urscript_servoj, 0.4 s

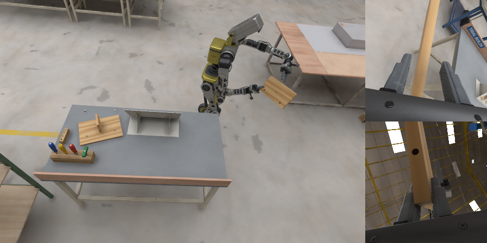R joints 9 3 -45 73 -134 -78 68, 458 -79 170, 68 -18 71, 71 42 -57, 16. L joints 80 13 -64 61 -71 62 -5, 574 -82 315, 8 -85 -52, -71 -41 57, 43. Torso joints 422. Base. Camera 103 -1714 1437, -13 59 -79, 94 34 10
servoj([0.1595, 0.0599, -0.7877, 1.2790, -2.3323, -1.3572, 1.1926]) # right
rq_move(218) # right
servoj([1.3942, 0.2264, -1.1108, 1.0686, -1.2345, 1.0758, -0.0872]) # left
rq_move(155) # left
set_torso([0.422])
set_base([0.000, 0.000, 0.0000])

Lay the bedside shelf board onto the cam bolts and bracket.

servoj([0.1652, 0.0688, -0.7911, 1.2732, -2.3457, -1.3627, 1.1916]) # right
rq_move(254) # right
servoj([1.3813, 0.1292, -1.1367, 0.9797, -1.2594, 1.0343, -0.1129]) # left
set_base([0.000, 0.000, -0.0001])
